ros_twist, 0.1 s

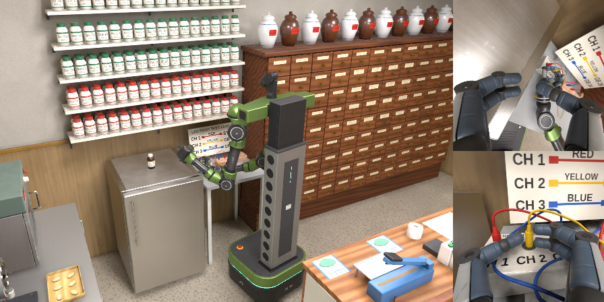R 653 138 65, 96 -27 4, -27 -96 8, 13, tips 0 -16 129, 12 15 130, -12 15 130. L 496 359 214, 65 -24 -73, 26 -83 50, 21, tips 0 20 130, 12 -18 130, -12 -18 131. Base. Camera -1659 1605 1385, 73 -54 -41, -60 -80 0

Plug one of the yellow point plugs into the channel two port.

right_twist: {linear: {x: -0.063, y: 0.017, z: 0.020}, angular: {x: 0.26, y: 0.08, z: -0.09}}
right_gripper: {position: 0.023}
right_thumb: {thumb_x: 0.000, thumb_y: 0.000, thumb_z: 0.000}
right_index: {index_x: 0.000, index_y: 0.000, index_z: 0.000}
right_middle: {middle_x: 0.000, middle_y: 0.000, middle_z: 0.000}
left_twist: {linear: {x: 0.000, y: 0.000, z: 0.000}, angular: {x: 0.00, y: 0.00, z: 0.00}}
left_gripper: {position: 0.020}
left_thumb: {thumb_x: 0.000, thumb_y: 0.000, thumb_z: 0.000}
left_index: {index_x: 0.000, index_y: 0.000, index_z: 0.000}
left_middle: {middle_x: 0.000, middle_y: 0.000, middle_z: 0.000}
cmd_vel: {linear: {x: 0.000, y: 0.000}, angular: {z: 0.00}}
